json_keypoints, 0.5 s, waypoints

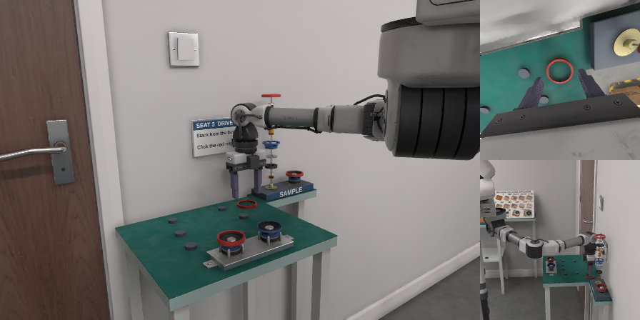R 770 -237 44, 0 -1 -100, -22 -98 1, 68. Base. Camera 121 467 354, 67 -70 -22, -73 -69 -2
{"arm": {"points": [769.9, -236.2, 163.7, 779.4, -194.0, 43.4, 760.3, -279.9, 44.0]}, "base": [0.0, 0.0, 0.000]}

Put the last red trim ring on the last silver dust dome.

{"arm": {"points": [769.9, -236.4, 134.1, 779.4, -194.3, 13.8, 760.3, -280.2, 14.5]}, "base": [-0.1, -0.1, 0.000]}
